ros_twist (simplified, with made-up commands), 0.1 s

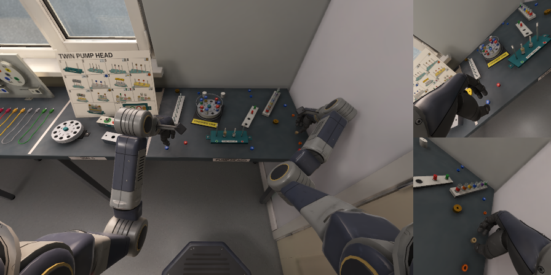R 628 -429 45, 0 0 -100, 99 -14 0, 24, tips 15 27 125, 23 66 126, 6 66 125, -10 40 66, -22 39 60. L 495 140 129, -1 0 -100, -99 14 1, 20, tips 15 -29 125, 24 -64 126, 7 -64 125, -10 -41 66, -21 -39 60. Base. Head 0 52. Camera 109 -1 635, 61 0 -79, 0 -100 0

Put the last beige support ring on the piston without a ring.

right_twist: {linear: {x: 0.010, y: -0.005, z: -0.090}, angular: {x: 0.00, y: 0.00, z: 0.00}}
right_gripper: {position: 0.024}
right_thumb: {thumb_x: 0.000, thumb_y: 0.000, thumb_z: 0.000}
right_index: {index_x: 0.000, index_y: 0.000, index_z: 0.000}
right_middle: {middle_x: 0.000, middle_y: 0.000, middle_z: 0.000}
right_ring: {ring_x: 0.000, ring_y: 0.000, ring_z: 0.000}
right_little: {little_x: 0.000, little_y: 0.000, little_z: 0.000}
left_twist: {linear: {x: 0.000, y: 0.000, z: 0.000}, angular: {x: 0.00, y: 0.00, z: 0.00}}
left_gripper: {position: 0.020}
left_thumb: {thumb_x: 0.000, thumb_y: 0.000, thumb_z: 0.000}
left_index: {index_x: 0.000, index_y: 0.000, index_z: 0.000}
left_middle: {middle_x: 0.000, middle_y: 0.000, middle_z: 0.000}
left_ring: {ring_x: 0.000, ring_y: 0.000, ring_z: 0.000}
left_little: {little_x: 0.000, little_y: 0.000, little_z: 0.000}
cmd_vel: {linear: {x: 0.000, y: 0.000}, angular: {z: 0.00}}
head: {pan: 0.00, tilt: 0.00}
